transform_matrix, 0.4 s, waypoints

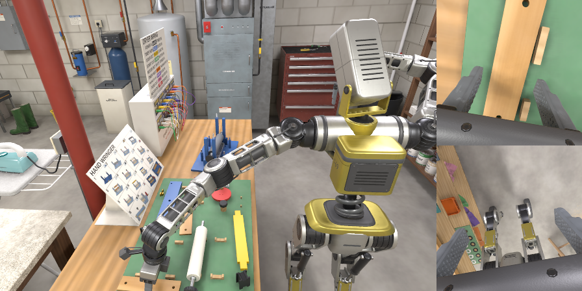R 395 -80 361, 0 0 -100, 0 -100 0, 110. L -331 668 45, 0 21 -98, 100 -2 -1, 66. Base. Camera -823 382 833, 86 10 -50, 10 -99 -4
right matrix: 1.000 0.000 0.000 0.395 0.000 -1.000 0.000 -0.080 0.000 0.000 -1.000 0.361; gripper: 0.110
left matrix: 0.022 1.000 -0.001 -0.331 0.978 -0.022 0.206 0.668 0.206 -0.005 -0.979 0.045; gripper: 0.066
base: 0.000 0.000 0.000

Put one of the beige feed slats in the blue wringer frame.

left matrix: 0.022 1.000 0.000 -0.331 0.978 -0.022 0.205 0.667 0.205 -0.005 -0.979 0.025; gripper: 0.067
